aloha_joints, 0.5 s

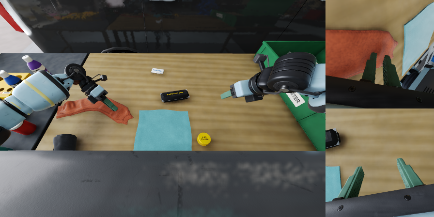R joints 114 69 -97 129 -114 70 54, 468 -287 140, 42 7 -91, 18 -98 1, 65. L joints 79 49 -67 81 -67 85 -8, 468 239 33, -34 -60 -73, -40 -61 69, 14. Torso joints 440. Base. Head 0 58. Camera 164 0 518, 53 0 -85, 0 -100 0
[1.376, 0.854, -1.169, 1.410, -1.173, 1.491, -0.139, 0.13, 1.988, 1.197, -1.689, 2.244, -1.987, 1.224, 0.948, 0.59, 0.440, 0.000, 0.000, 0.000, 0.002, 1.010]

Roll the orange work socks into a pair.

[1.474, 0.904, -1.253, 1.705, -1.417, 1.411, 0.147, 0.27, 1.986, 1.197, -1.689, 2.244, -1.988, 1.224, 0.949, 0.59, 0.441, 0.000, 0.000, 0.000, 0.002, 1.009]
